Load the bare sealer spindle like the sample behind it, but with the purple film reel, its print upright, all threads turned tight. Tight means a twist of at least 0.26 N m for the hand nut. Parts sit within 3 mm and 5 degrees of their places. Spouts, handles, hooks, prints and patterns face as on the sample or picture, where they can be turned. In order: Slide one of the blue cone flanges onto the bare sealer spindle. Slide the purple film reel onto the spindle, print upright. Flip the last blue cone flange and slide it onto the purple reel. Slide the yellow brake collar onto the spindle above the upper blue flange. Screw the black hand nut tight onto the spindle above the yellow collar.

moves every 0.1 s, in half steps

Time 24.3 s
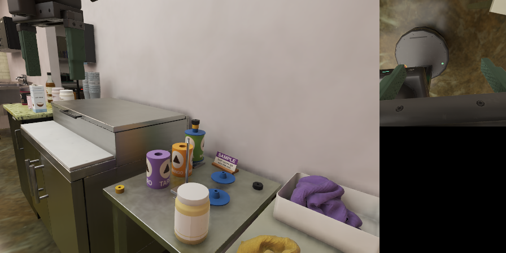C515 R442506337500600500589500455110e359424303

R498500500
B503498500
B510493500
B521485500
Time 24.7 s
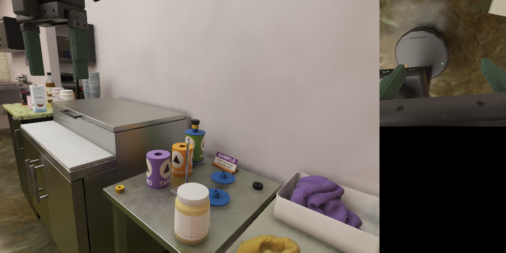C515 R444506339500600500589500455110e361424304

B531478500
B539472500
B544468500
B548465500
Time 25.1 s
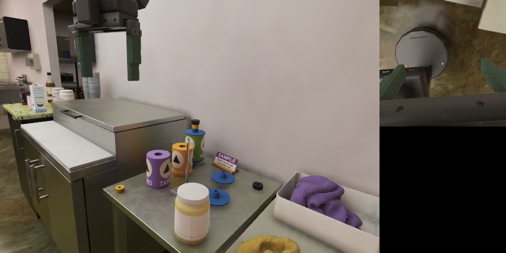C515 R464506349500600500589500455110e379424313

B551464500
B551464500
B548465499
B544468499
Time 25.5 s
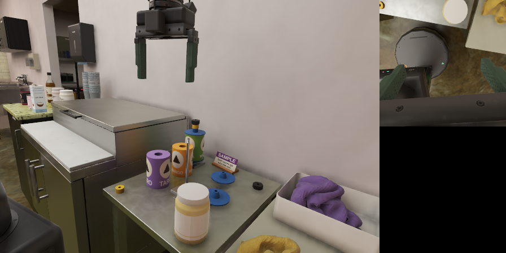C515 R488507361500600500589500455110e403424326

B538473500
B529479500
B520486500
B510493500
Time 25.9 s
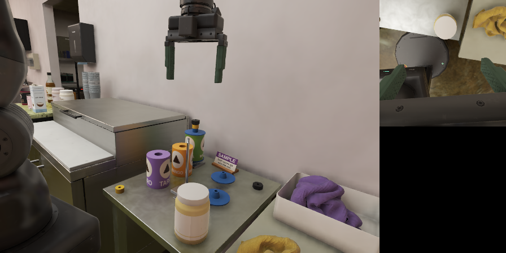C515 R501507368500600500589500455110e418424333

hold
hold
hold
hold
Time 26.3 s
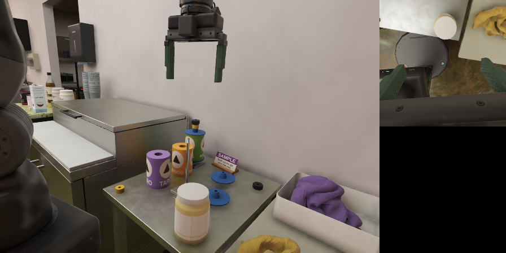C515 R501506368500600500589500455110e418424334

hold
hold
hold
R498502500
R498512500e500512500
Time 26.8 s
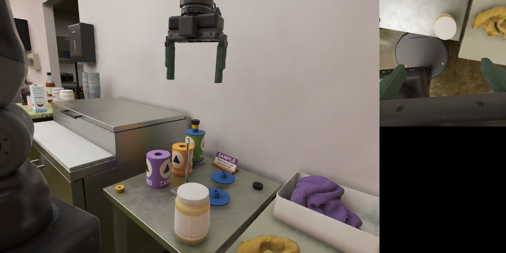C515 R501507368500600500589500455110e419424334

R500524500e500526500
R500534500e500538500
R498542500e500542500
R498552500e502542502
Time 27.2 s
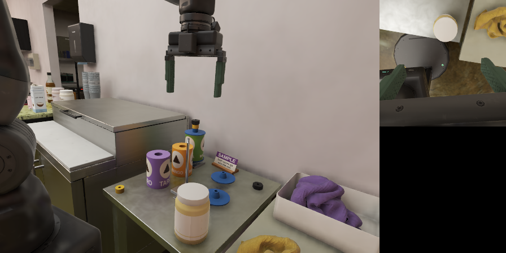C515 R501516368500600500589500455110e419431334

R498548500e502540502
R500540500e500540500
R500538500e500540500
R500540500e500540500
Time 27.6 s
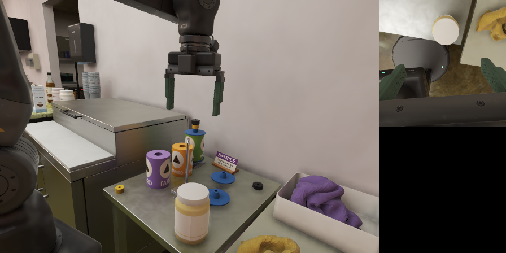C515 R501526368500600500589500455110e419440334

R498540500e500540500
R498536500e498540498
R498536500e500540500
R500538500e500540500
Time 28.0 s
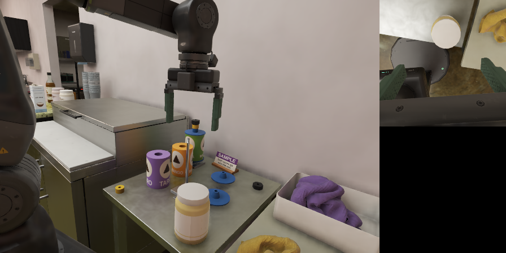C515 R501534368500600500589500455110e419449334

R500540500e500540500
R498540500e500540500
R498540500e500540500
R498538500e500540500
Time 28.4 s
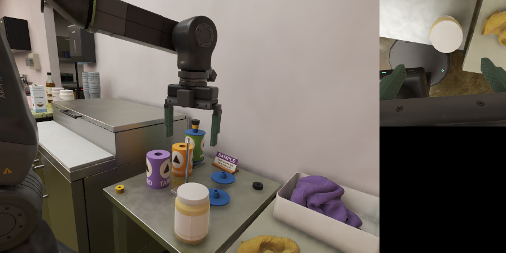C515 R501543368500600500589500455110e419458334

R500538500e500540500
R500534500e498540498
R500526500e498540498
R498514498e498524498
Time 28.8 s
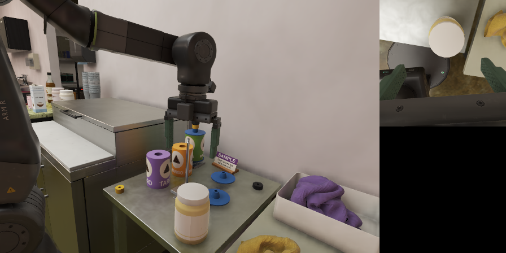C515 R501550368500600500589500455110e419466334

R498504498
hold
hold
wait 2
R505504503502496500500
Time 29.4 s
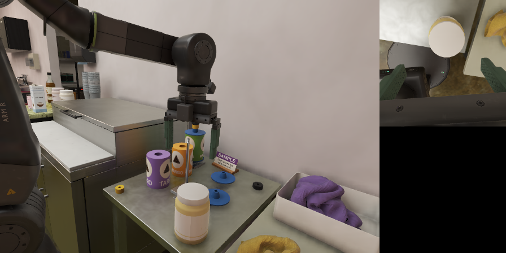C515 R501550368500600500589500455110e419467334

R513506505506492501500
R527512508513488501500
R538520514516482500500
R547526518518476500500
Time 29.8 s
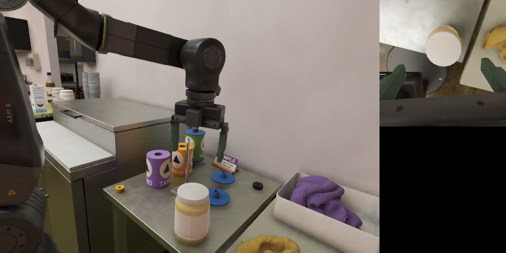C515 R507553370499600508593504463110e423468336

R552530521523472501500
R553534525525472501500
R551536525525472501500
R547538526523472501500
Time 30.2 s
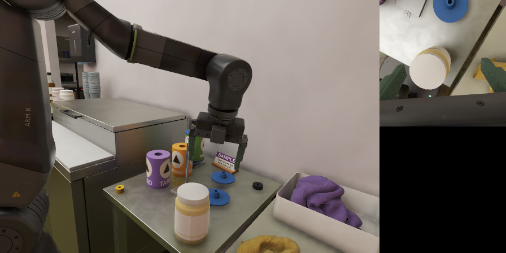C515 R518560375494597525598510486110e437470341

R545542529522472499500
R542544531524472499500
R536544533525472501500
R530548534525472501500
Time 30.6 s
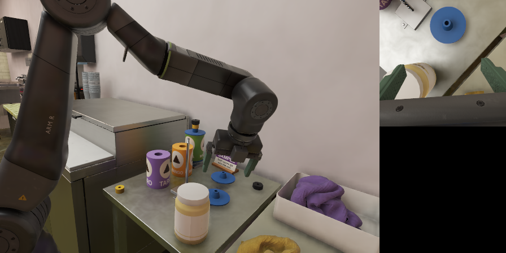C515 R528570382486591540599511509110e453475345

R524550535525472501500
R517552537523472501500
R509552539523472501500
R501552539525472501500
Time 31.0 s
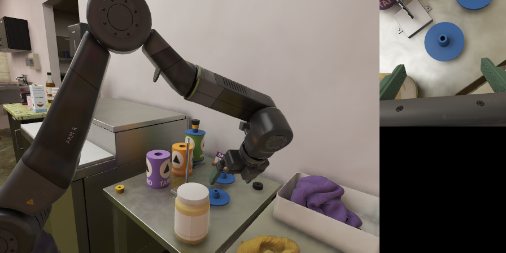C515 R532582390475582551594508532110e468483349

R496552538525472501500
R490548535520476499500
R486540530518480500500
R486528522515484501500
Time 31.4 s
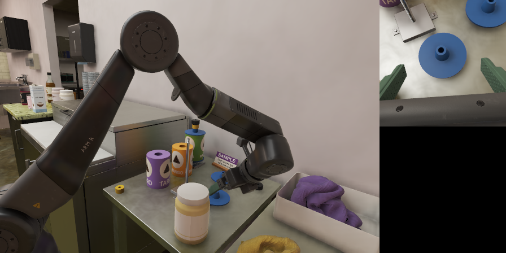C515 R531593398464573558586502550110e479491352

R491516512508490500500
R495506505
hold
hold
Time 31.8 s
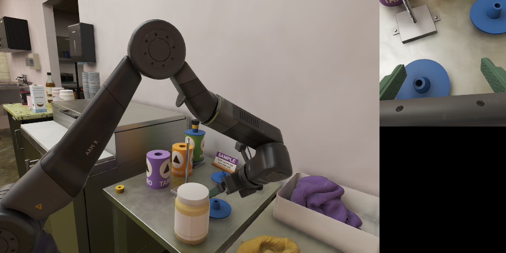C515 R530595400462571559584500554110e481493353

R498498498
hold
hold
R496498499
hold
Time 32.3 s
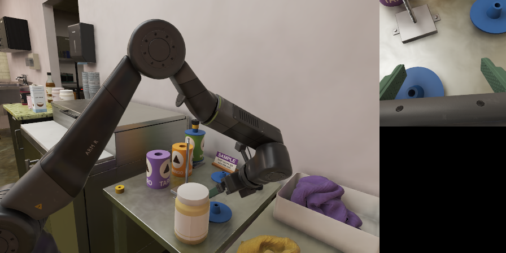C515 R530595400462571559584500554110e481493353

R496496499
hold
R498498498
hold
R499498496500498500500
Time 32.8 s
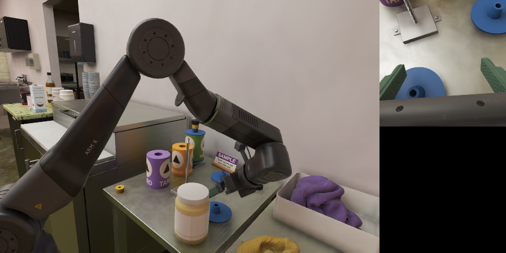C515 R529595400462571559584500554110e481492353

R498498492500494500500
R498496482500490500460
R497494470500484500460
R497494458500476500460
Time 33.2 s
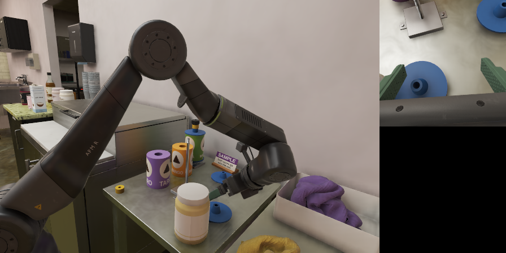C515 R529594396457571556580500560110e482493353

R496494448500470500500
R496494448500472500500
R496492454500476500471
R496494466500480500500
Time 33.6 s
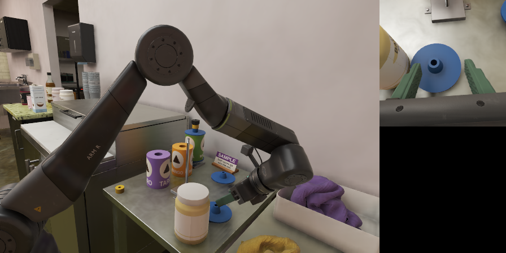C515 R529593385447571546566500575062e485495351

R497496478500486500500
R497498486500492500500
hold
hold
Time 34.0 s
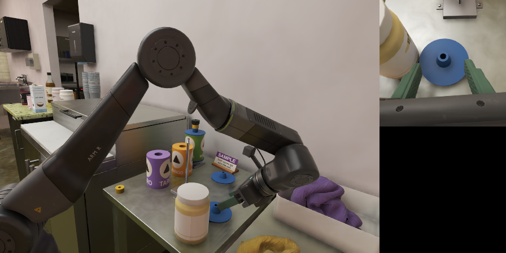C515 R529593382443571543560500580062e486496350

hold
R495504503
R489510507
R480520513
R475528518
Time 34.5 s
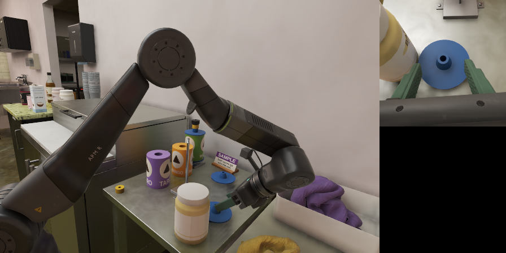C515 R527596383443571543560500580062e486496351

R473530518
R477528517
R484520512
R489510507
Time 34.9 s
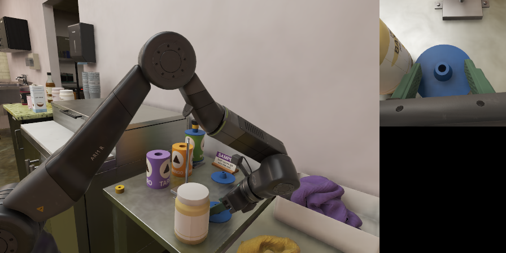C515 R522602387443570543560500580062e486497354

hold
hold
R500498498500500498460
R498498498500500498460
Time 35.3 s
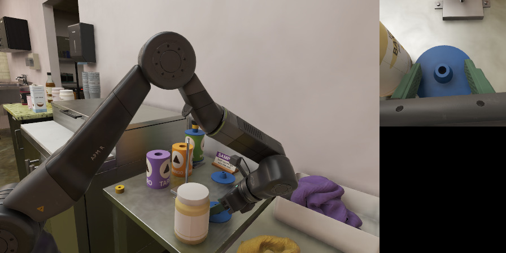C515 R522602387444571543560500580062e486497354

R498498500500500500460
R498498500500500500460
R498498498500500500475
R498498498
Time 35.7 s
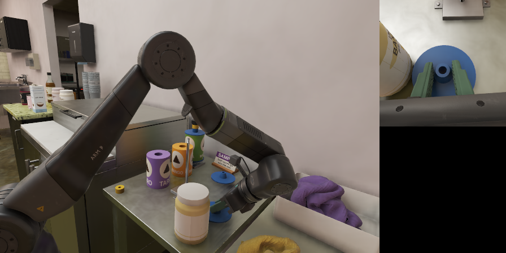C515 R522602387444571542560500580027e486497354

hold
hold
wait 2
R498488500
R496474501500502500500
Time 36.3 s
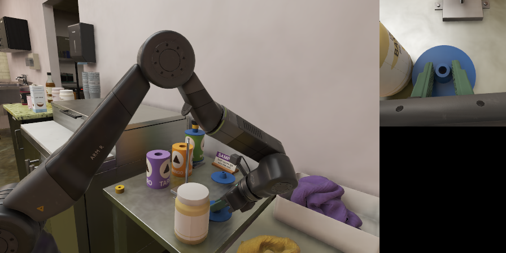C515 R522601387444571543560500580026e486497354

R495452503500504500500
R494434508500504500500
R489418515502504500500
R484408520502506500500
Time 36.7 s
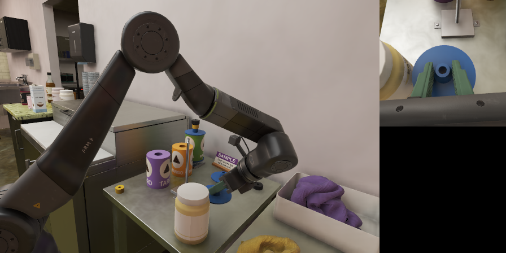C515 R520586390445571545563500578026e478490352

R479406525500506500500
R476408530500506500500
R472412539500506500500
R467414544500506502500
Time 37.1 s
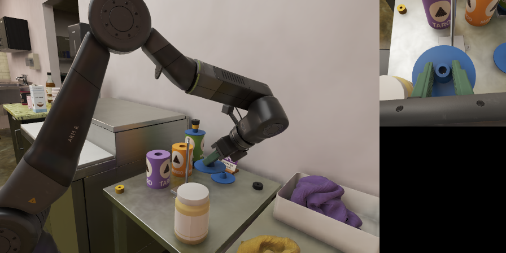C515 R515566397448571547567500574026e466482351

R462420550500506502500
R459428554500508500500
R454436560502508500500
R453446564502506500500
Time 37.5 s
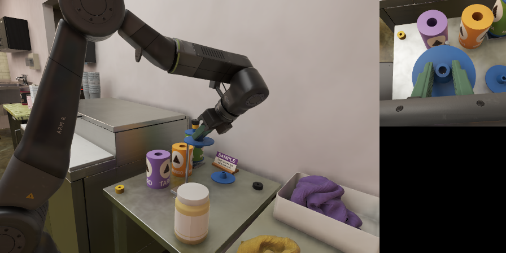C515 R506551410450571550571500571026e454476351

R458462559500506500500
R462476550
R473488535502504500500
R482496520
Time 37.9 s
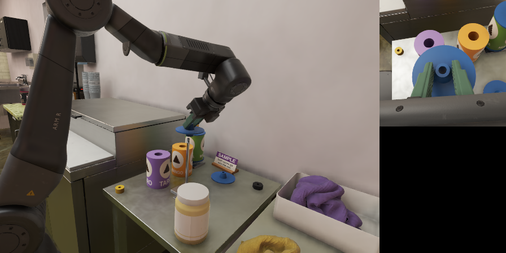C515 R499547420452571552573500568026e447474352

R492500508
R496500501500500500500
hold
hold
R500500500
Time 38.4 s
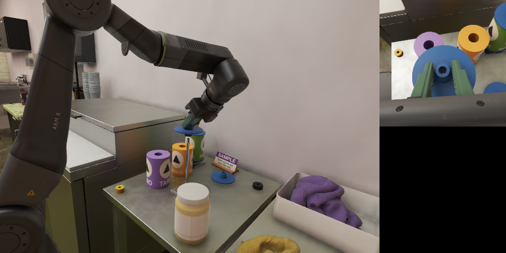C515 R498547420452571552573500568026e446474352

R500502500
R498506498
R498510498
R498512498
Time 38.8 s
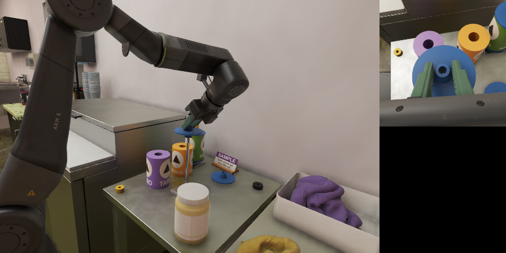C515 R499548421452571552573500568026e447474352

R498512498
R498510500
R498506500
hold
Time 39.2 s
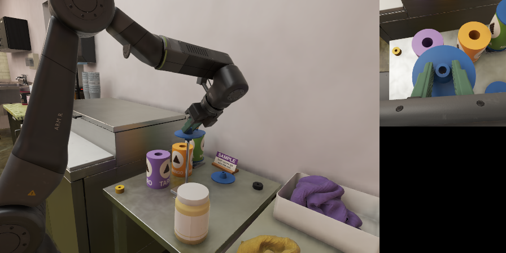C515 R499551421452571552573500568026e448474353

hold
hold
R498508498
R498520498
R498536498
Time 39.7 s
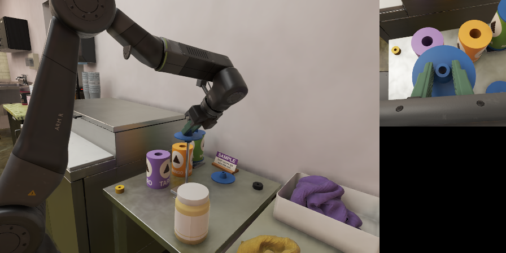C515 R498553421452571552573500568026e448475353

R500552500
R500568500
R498578498
R498582498
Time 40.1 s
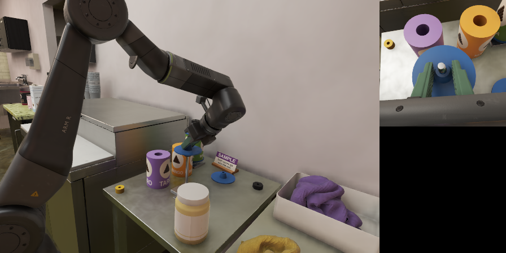C515 R499568421452571552573500568026e454477356

R498582498
R498582500
R498580500
R498576498
